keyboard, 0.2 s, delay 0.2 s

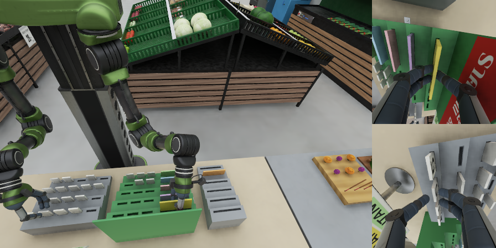R -533 761 228, 27 96 -13, -7 15 99, 17, tips 0 -17 145, 12 17 147, -12 17 147. L 0 672 238, -15 97 -19, 16 -17 -97, 1, tips 0 9 145, 12 -9 147, -12 -10 146. Base. Camera 1730, 4 72 69, 100 -5 0

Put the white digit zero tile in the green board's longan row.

R> f3 x17 thumb 0 5 0 index 0 -5 0 middle 0 -4 0 L> f6 s3 k3 l1 x1
